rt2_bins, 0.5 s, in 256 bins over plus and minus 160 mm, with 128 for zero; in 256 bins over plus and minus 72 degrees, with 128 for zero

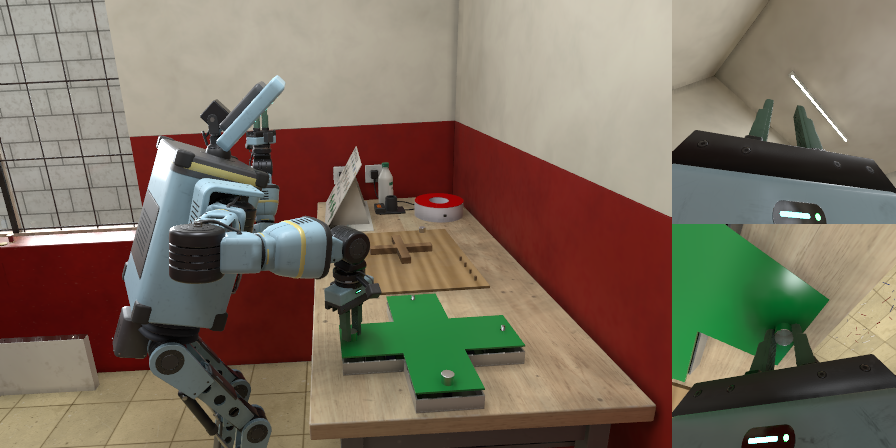R 215 -545 65, 0 0 -100, -94 -34 0, 23. L 344 346 479, 7 4 100, -87 -49 8, 30. Base. Camera -221 -1383 635, 42 85 -32, 89 -45 -5

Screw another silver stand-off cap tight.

0 128 128 128 128 127 26 254 128 128 128 128 128 128 185 128 128 128
